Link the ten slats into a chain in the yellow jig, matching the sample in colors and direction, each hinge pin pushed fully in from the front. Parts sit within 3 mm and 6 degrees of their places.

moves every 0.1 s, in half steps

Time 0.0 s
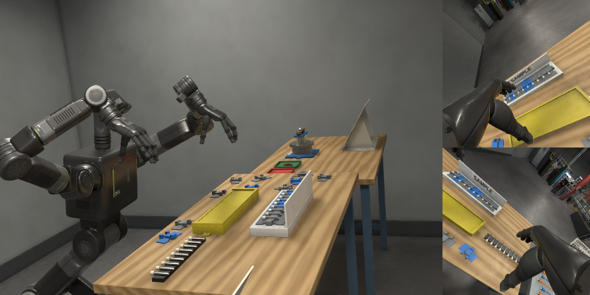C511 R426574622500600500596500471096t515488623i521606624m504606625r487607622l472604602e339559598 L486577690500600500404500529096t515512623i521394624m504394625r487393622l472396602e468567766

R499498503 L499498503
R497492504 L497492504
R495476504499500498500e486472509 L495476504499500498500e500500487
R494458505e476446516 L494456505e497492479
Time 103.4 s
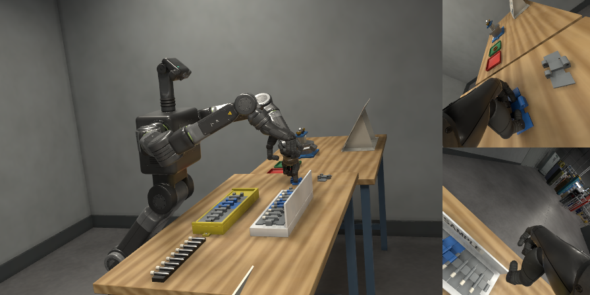C511 R540590635500600500598500482022t517522606i517573607m506544574r490540566l478539560e445572649 L564648782500600500485500401009t518471606i518438607m506456573r490460565l479461559e538565823

L497486504m500500497r500500497
L496464502500502500500t500493497i501508497m500500497r500500497l501499498e496474502
L484434490500512500500i502509496m500500497l501500498e495454503
L464414471500530500500m500500497r500500497l500500498e488440497
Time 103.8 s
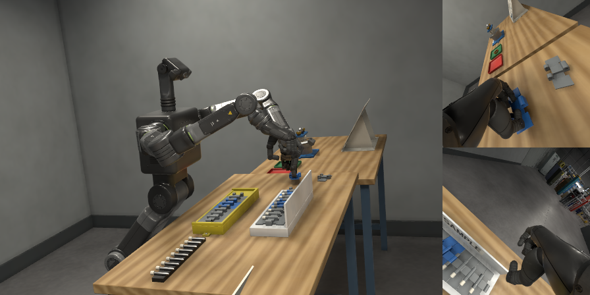C511 R540590635500600500598500482022t517522606i517573607m506544574r490540566l478539560e445572649 L562640781500600500479500402008t518470606i518438608m506456568r490460561l479460555e537560823

L438424450500550500500m500500497r500500497l500500498e485442487
L416454431500568500500e484454470
L404480420500578500500m500500497r500499498l500499498
L398496416500582500500
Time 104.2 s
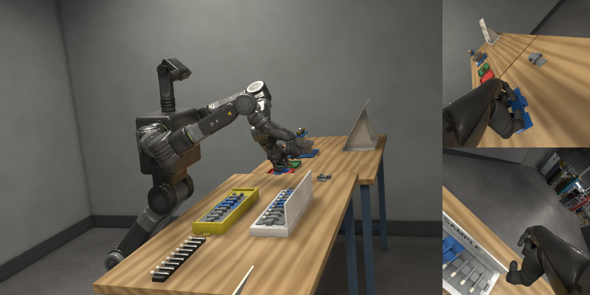C511 R539590635500600500598500482022t517522606i517573607m506544574r490540566l478539560e445573649 L545631766500600500436500423008t518470606i519438608m506456565r491459558l479460553e534550818

L398498416500584500500
L396498417500584500500m500499498r499499499l500499499e480486439
L398498416498584501500e474484437
L397498414498584501500
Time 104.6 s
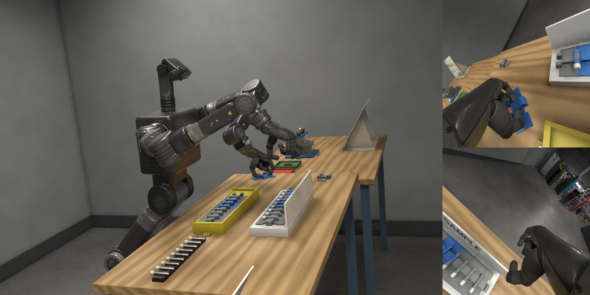C511 R540590635500600500598500482022t517522606i517573607m506544574r490540566l478539560e445572649 L525631748500600500404501472008t518470606i519438608m506455563r490458557l478458552e530547806

L398500416500584500500r500499499
L399498418500582500500e492538451
L410504428499572503500e508572465
Re500498500 L435514447499554503500e516588479
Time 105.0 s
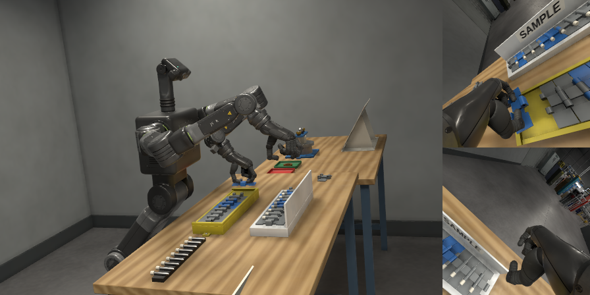C511 R539590635500600500598500482022t517522606i517573607m506544574r490540566l478539560e445572649 L505632732500600501403500525008t518470606i519438608m506455562r490458556l478458551e528553796

L463518469498534501500e512576488
L482516486e508554494
L495508498e504528498
L499502503498500501500
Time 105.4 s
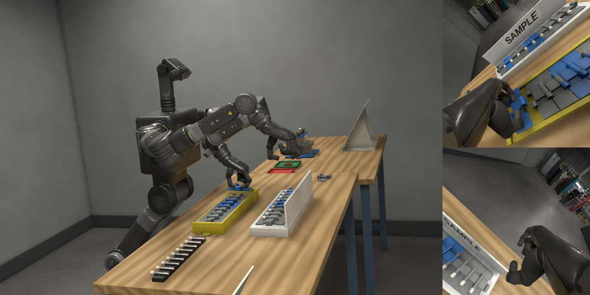C511 R540590635500600500598500482022t517522606i517573607m506544574r490540566l478539560e445572649 L502635729500600501406500535008t518470606i519438608m506455562r490458556l478458551e529564794

hold
hold
hold
L501506502496496497500e500516496
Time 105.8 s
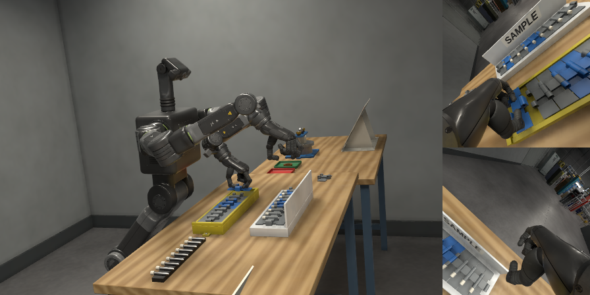C511 R540590635500600500598500482022t517522606i517573607m506544574r490540566l478539560e445572649 L502635729500600500406500535008t518470606i519438608m506455562r490458556l478458551e530565795

L500514500493494495500e502530495
L498518501e503536496
L499514503e502530499
L503508501e504526503
